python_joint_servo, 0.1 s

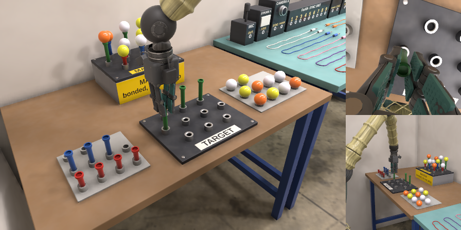R joints 141 4 29 105 -31 -45 61, 699 -6 103, 0 0 -100, -29 -96 0, 17. Torso joints 509. Camera 257 476 514, 54 -63 -56, -78 -63 -4
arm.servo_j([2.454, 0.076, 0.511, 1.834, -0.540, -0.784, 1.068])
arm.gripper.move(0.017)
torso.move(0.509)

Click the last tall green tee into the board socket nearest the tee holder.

arm.servo_j([2.438, 0.068, 0.502, 1.834, -0.544, -0.763, 1.069])
arm.gripper.move(0.000)
